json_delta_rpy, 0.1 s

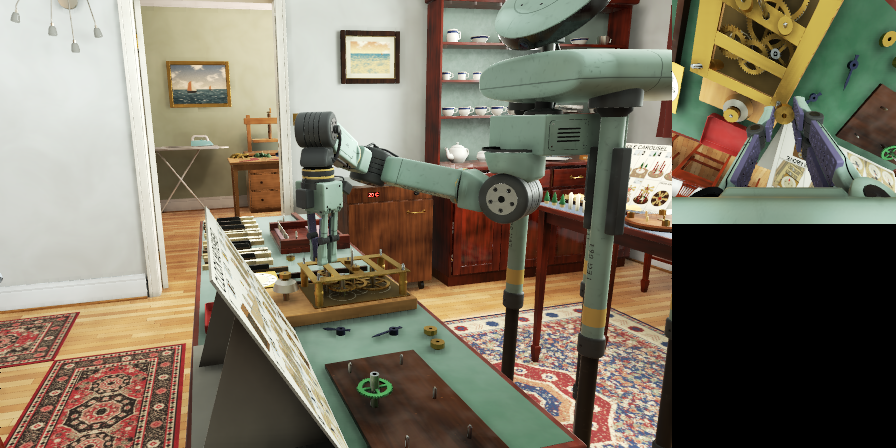R 664 15 146, -1 0 -100, -49 87 1, 23. Base. Camera 865 943 415, -24 -95 -22, -97 25 -2

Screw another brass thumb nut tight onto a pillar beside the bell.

{"arm": {"position": {"x": 0.0, "y": -0.9, "z": -1.8}, "rotation": {"roll": -0.3, "pitch": 0.3, "yaw": 0.3}, "grip": 0.08}}
